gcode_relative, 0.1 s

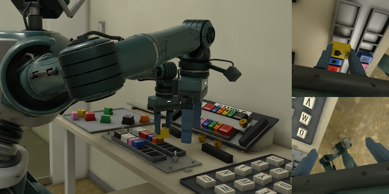R 370 -345 212, 0 0 -100, -52 -86 0, 110. L 443 100 79, -1 1 -100, -94 -34 0, 36. Base. Camera 79 -1062 435, 24 95 -19, 97 -24 3

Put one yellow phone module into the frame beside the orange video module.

T2 G91 G1 X0.7 Y-0.7 Z-9.0 A0.0 B0.0 C0.0 S25.8
